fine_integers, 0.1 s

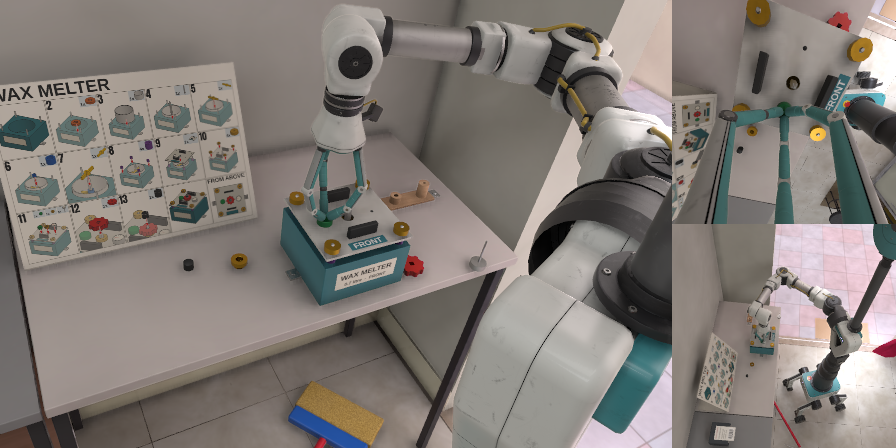R 471 -228 134, 1 0 -100, -84 54 -1, 4, tips 0 -8 199, 7 4 199, -7 5 199. Base. Camera 0 390 753, 45 -63 -64, -74 -66 13
47133,-22795,13365,-15027,27491,-35,379,0,-822,19886,715,438,19865,-688,460,19876,0,0,0

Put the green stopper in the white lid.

47284,-22694,13168,-15249,27461,20,1263,0,-1463,20092,1308,700,20071,-1295,619,20078,-8,14,1
